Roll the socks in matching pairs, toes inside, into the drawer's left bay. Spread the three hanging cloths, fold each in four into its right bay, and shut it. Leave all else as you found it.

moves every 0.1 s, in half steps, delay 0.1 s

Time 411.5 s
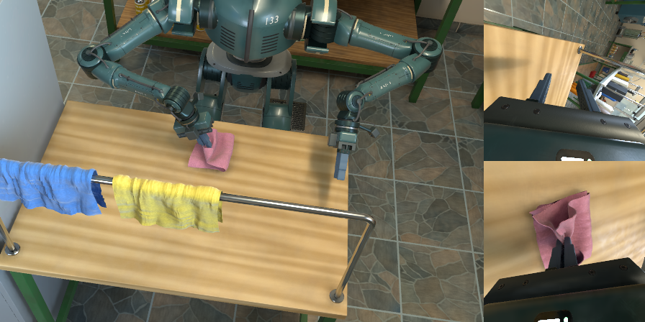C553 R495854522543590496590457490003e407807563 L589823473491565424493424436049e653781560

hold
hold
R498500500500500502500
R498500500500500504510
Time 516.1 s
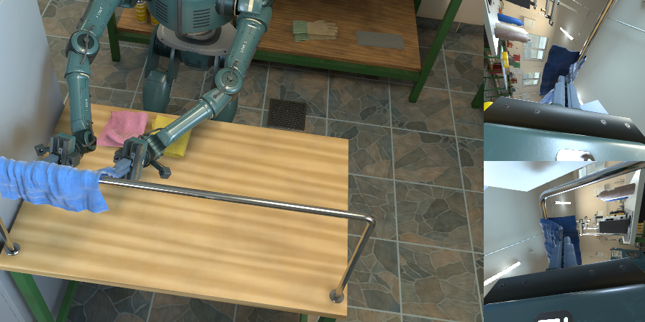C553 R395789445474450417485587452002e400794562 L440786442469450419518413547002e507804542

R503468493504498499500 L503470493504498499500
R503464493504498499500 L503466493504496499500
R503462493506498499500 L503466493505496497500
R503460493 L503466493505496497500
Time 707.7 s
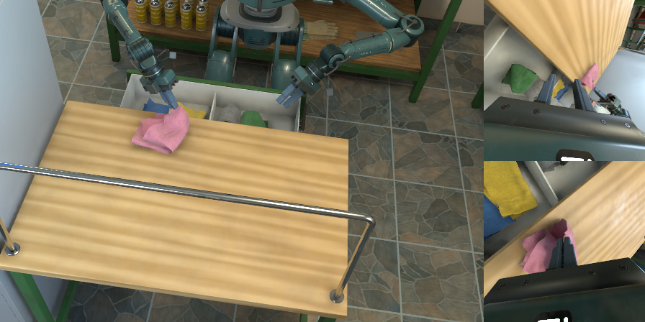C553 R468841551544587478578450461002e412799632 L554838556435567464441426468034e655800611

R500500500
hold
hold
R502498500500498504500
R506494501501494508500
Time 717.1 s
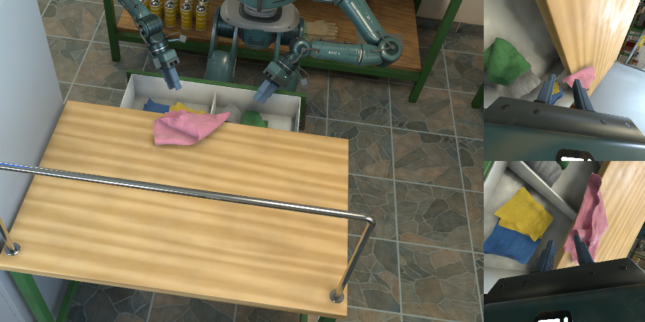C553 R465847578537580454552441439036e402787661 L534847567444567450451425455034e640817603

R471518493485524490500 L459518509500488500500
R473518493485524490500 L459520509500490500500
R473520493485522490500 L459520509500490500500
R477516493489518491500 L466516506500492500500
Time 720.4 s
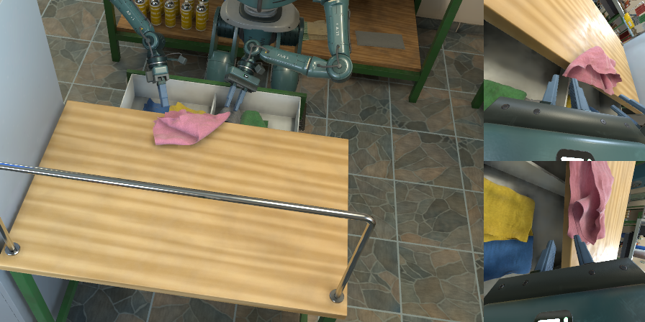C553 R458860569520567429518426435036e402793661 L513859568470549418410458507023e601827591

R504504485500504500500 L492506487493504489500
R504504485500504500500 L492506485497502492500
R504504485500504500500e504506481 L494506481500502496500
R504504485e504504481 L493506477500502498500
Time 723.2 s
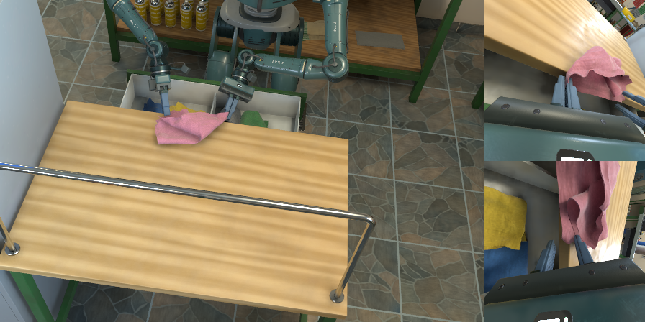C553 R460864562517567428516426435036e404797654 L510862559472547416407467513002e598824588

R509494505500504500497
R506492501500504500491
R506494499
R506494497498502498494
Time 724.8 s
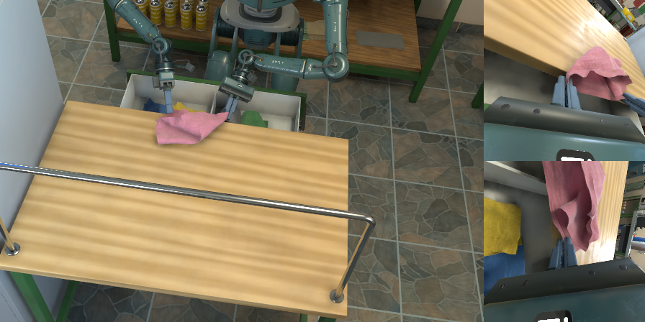C553 R462859561515564425512423437002e404798653 L510862559472547416407467513002e598824588

hold
hold
hold
R500498500 L500496500502498502500
R500494502 L500492502505496506500
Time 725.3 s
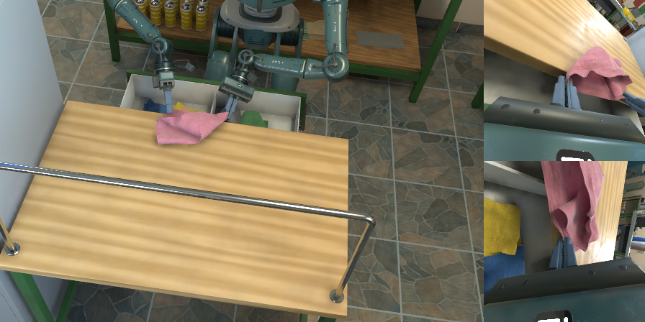C553 R462859561515564425512423437002e404798653 L510862559472547416407467513002e598824588

R501488506498500500500 L500486502507494509500
R501482508 L502480502508492513500
R501480510 L502474502510490517500
R501476508498500500500 L502474504510488517500
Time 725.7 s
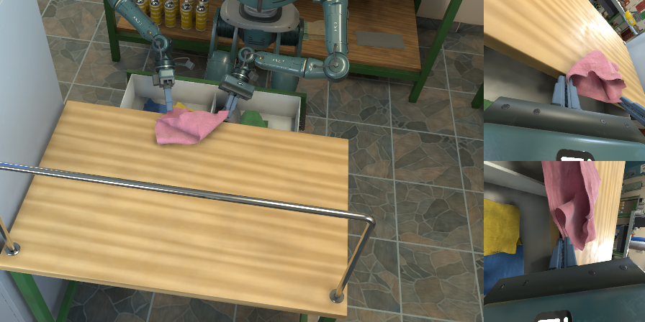C553 R462857562515563424512423438002e404797654 L510859559472549417409460508002e598824589

R501474506498500498500 L502472502510488517500
R500474504498500498500 L502472502512488517500
R500472502 L502470500512488517500
R500470500496500500500 L502468500510488517500
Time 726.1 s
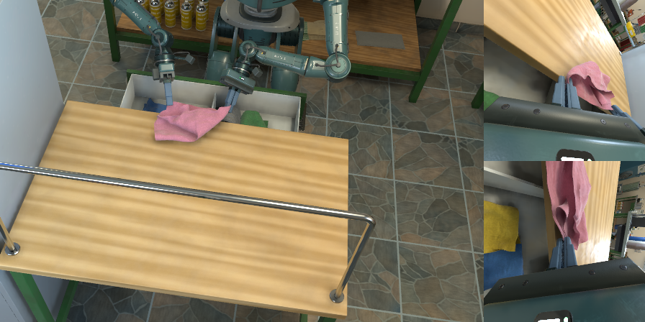C553 R463852564515562423512422439002e403795656 L510853559473552419414449497002e599825589

R498468498 L502466498508486519500
R500468496 L501466494508486519500e498496498
R497466492498500498500 L501464490508486519500
R497466490 L500462486508486519500
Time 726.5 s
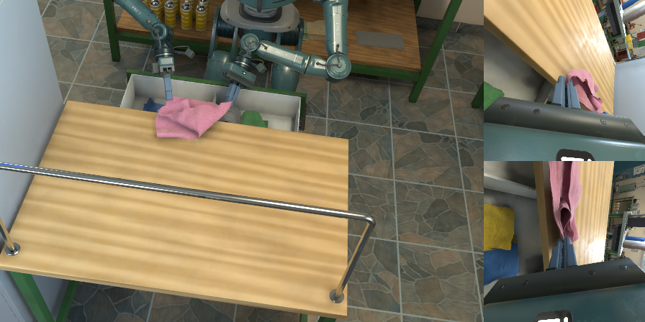C553 R462845563515561422512421440002e403793658 L511846559473554420423438485002e599825589

R497464488498500498500 L500462486508486519500
R498462486496500500500 L500460484508486519500
R496460486 L500458484508486519500
R496460486498500500500 L500458482508486519500
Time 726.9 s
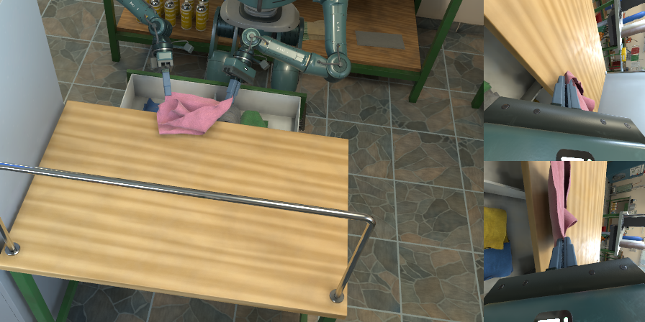C553 R462838561516559421512420442002e402791658 L511838556474555421434430473002e598825589

R496458486498500498500 L500458484506486519500
R496456486496500498500 L500456484506486521500
R497456490 L501454488508486521500
R497456492498500500500 L501452490508488519500
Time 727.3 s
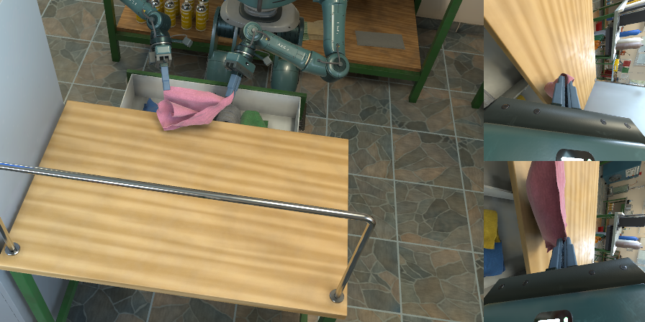C553 R461829558516558420511419443002e402789658 L511829553473555421448423463002e596824588

R497454492496500500500 L501452492504490516500
R497450494494500499500 L503450492501492512500
R498448496494500499500 L501448494499492510500
R498446496494500499500 L499446494497494510500
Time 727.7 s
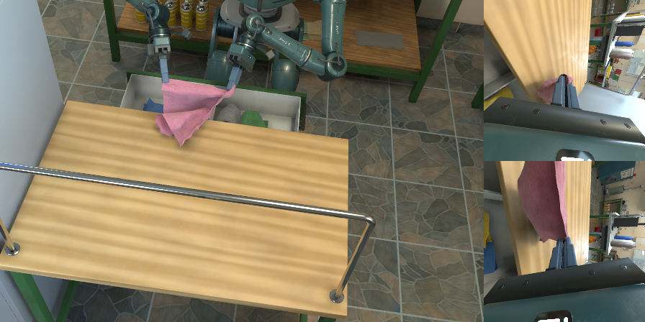C553 R461819557516556419511417445002e402787658 L511819551473555421461419457002e593822587

R497446494e498484498 L501446494497494510500
R497444494496500498500 L501442494499494510500
R498440496494500499500 L502442496499494510500
R498440496494500499500 L502440496499492510500
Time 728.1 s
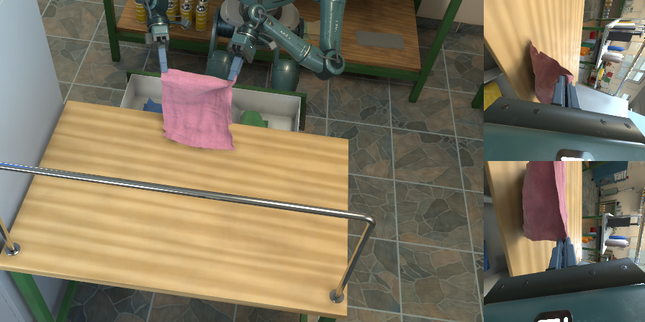C553 R460808555517553417510415448002e402784658 L511807550472552419469416456002e590818585

R500438496494500499500 L502438496499492512500
R498436496494500501500 L502436496497494512500
R498436498494500501500 L502438498497494510500
R498440498494500499500 L500442498499494508500
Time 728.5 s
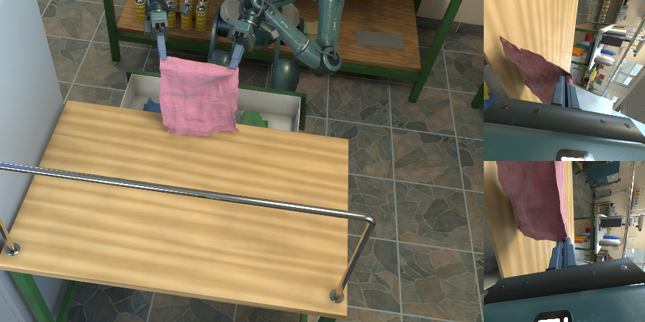C553 R460795555517549415510413452002e402783657 L511794549471549418479413456002e585813583

R498454498 L500456498499496506500
R500470500 L502472500498498504500
R500486500 L502486500
L500494500500498502500
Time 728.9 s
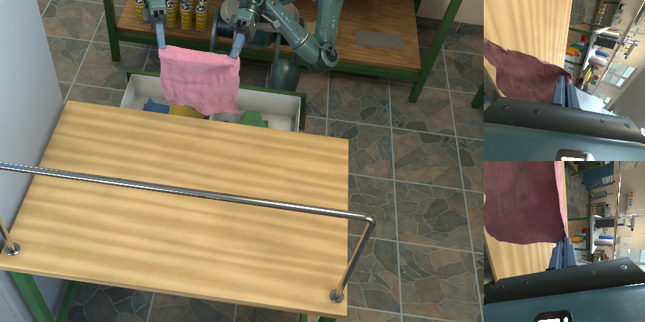C553 R460785555518547414509412454002e402781656 L511785549471547416484412456002e582808581

hold
R500500500
hold
hold
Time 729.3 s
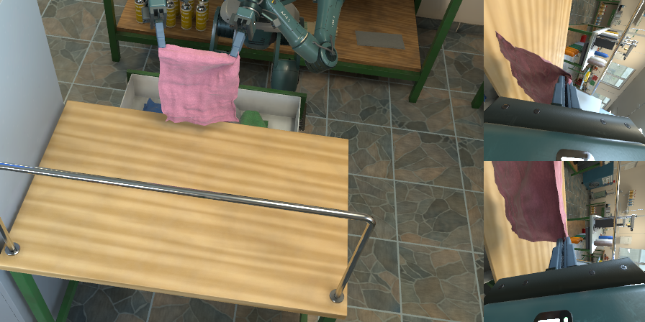C553 R460784555518547414509412454002e402781656 L511784549472547416485412455002e582808581

L502502498
hold
hold
hold
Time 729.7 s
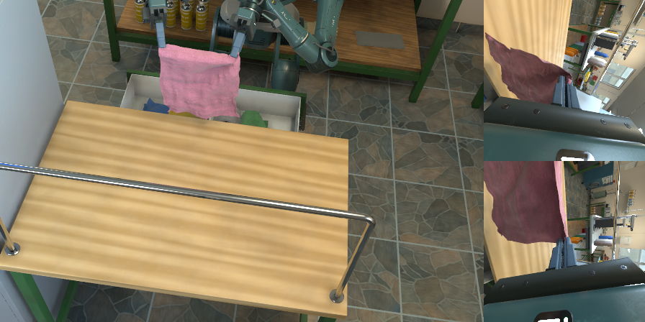C553 R460784555518547414509412454002e402781656 L512784548472547416485412456002e582808581

hold
hold
hold
hold
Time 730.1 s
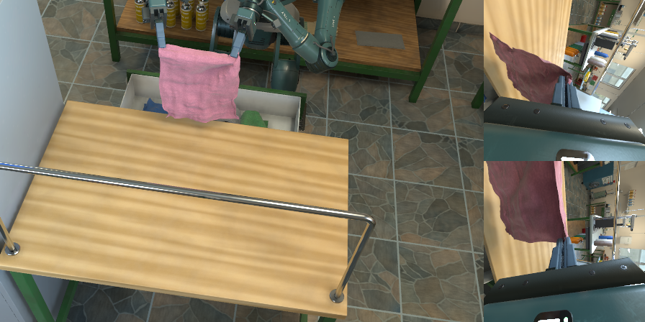C553 R460784555518547414509412454002e402781656 L512784548472547416485412456002e582808581

hold
hold
hold
hold
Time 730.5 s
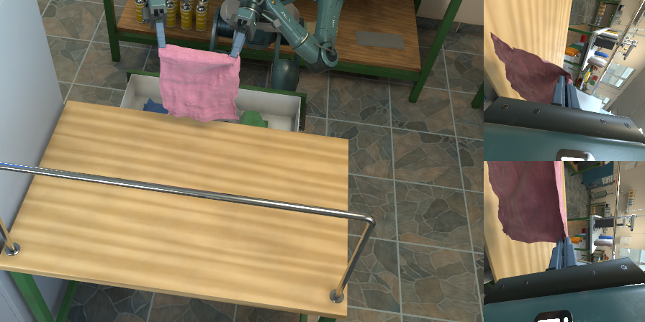C553 R460784555518547414509412454002e402781656 L512784548472547416485412456002e582808581

hold
hold
hold
hold
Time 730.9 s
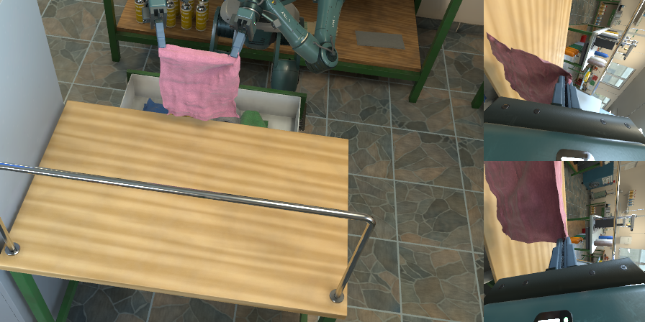C553 R460784555518547414509412454002e402781656 L512784548472547416485412456002e582808581

hold
hold
hold
hold
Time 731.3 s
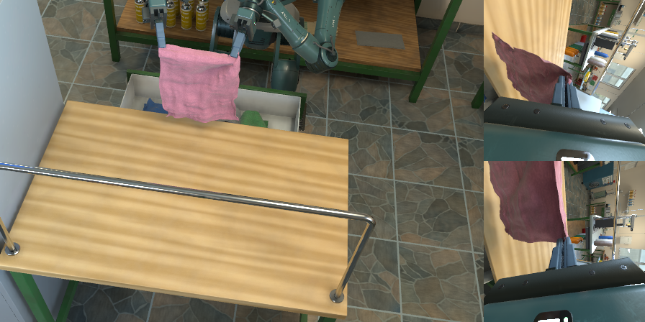C553 R460784555518547414509412454002e402781656 L512784548472547416485412456002e582808581

hold
hold
hold
hold
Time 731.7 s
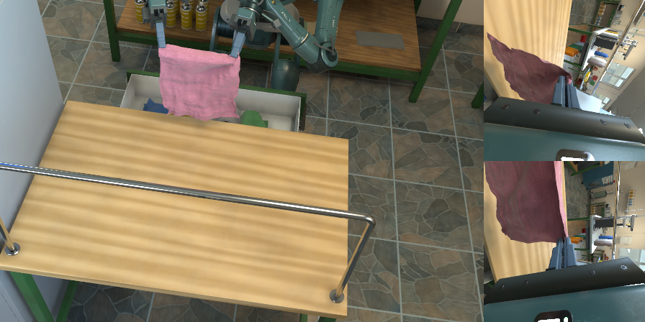C553 R460784555518547414509412454002e402781656 L512784548472547416485412456002e582808581

hold
hold
hold
hold
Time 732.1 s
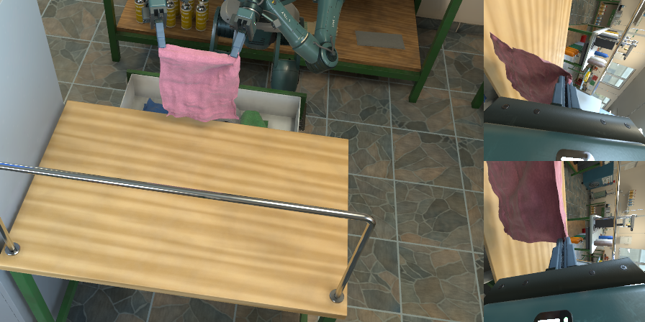C553 R460784555518547414509412454002e402781656 L512784548472547416485412456002e582808581

hold
R501502506 L501500506
R502502514 L502502514
R503506526502502500500 L503508528502500498500
R504510536 L504512536504500498500
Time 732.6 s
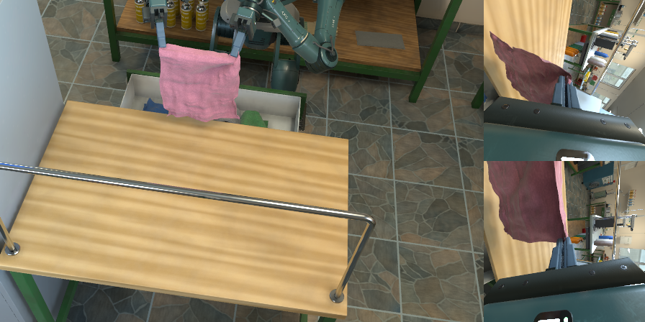C553 R460784556518547414509412454002e402781657 L512784550471547416485412456002e582808581

R504514538504500502500 L504516538504500498500
R506518538504500502500 L504518538504500498500e496504502
R506520534504500502500 L504522534506500497500e511486493
R503522528504500502500 L503524530e522470485
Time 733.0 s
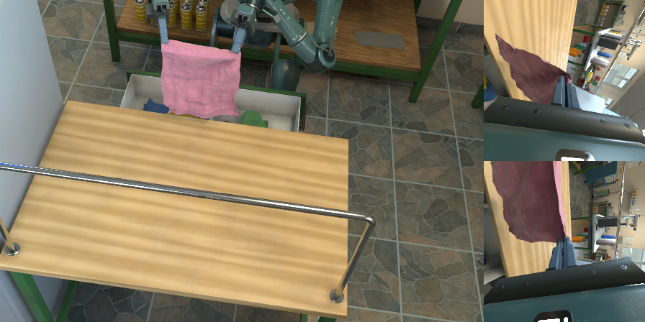C553 R461787563517549415510413452002e402781663 L512787557472549418484413453002e581809582

R503524522504500502500 L503526522504500500500e525472487
R502526518504502502500 L502528516506500499500e515486494
R503528512506500501500 L501532512508500497500
R501532506508500501500 L501536510508500497500
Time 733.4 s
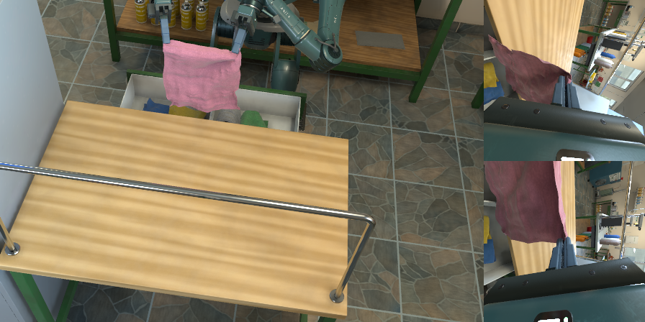C553 R462792568516552416510414449002e401781667 L513793562472552419483415451002e585805580

R500538504508500501500 L501542506510500497500
R500542504508500501500 L500544504510500497500
R500542504510500503500 L500546504510500497500
R500540502510500503500 L500544502510500497500
